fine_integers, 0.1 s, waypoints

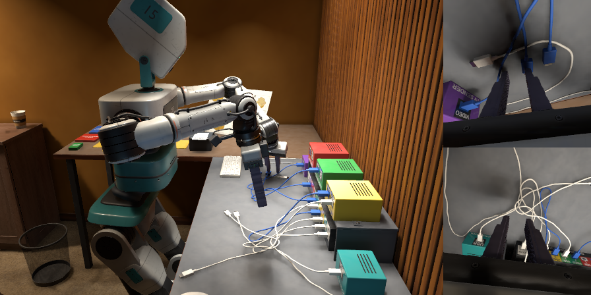R 466 -340 188, 21 2 -98, -8 100 0, 30. L 525 249 27, 12 48 -87, -97 25 1, 30. Base. Camera 454 -1187 634, -10 94 -33, 99 10 -2
46587,-33966,18785,-1227,29285,136,2971,52545,24862,2692,-16540,21346,4471,3013,0,0,0

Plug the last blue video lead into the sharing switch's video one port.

46656,-33915,18778,-1228,29296,133,2971,52912,25208,2781,-16554,21281,4401,2970,5,7,2
